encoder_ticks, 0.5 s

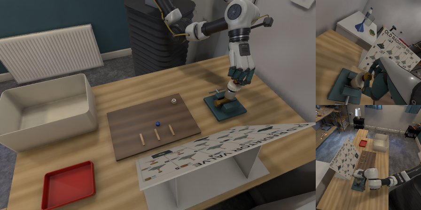R joints 47 0 82 -24 -92 32, 624 -304 163, 3 -3 -100, 76 -65 4, 10, tips 18 29 107, 18 63 108, 7 45 63, -10 42 56, -22 42 51. Torso joints 301. Base. Camera 702 -825 584, -41 46 -79, 75 67 -1
2581,2053,2978,1777,996,2413,10,18,29,107,18,63,108,7,45,63,-10,42,56,-22,42,51,301,0,0,2048

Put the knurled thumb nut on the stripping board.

2615,2068,2997,1788,947,2392,0,18,39,101,20,53,102,7,45,63,-10,42,56,-21,42,51,301,0,0,2048
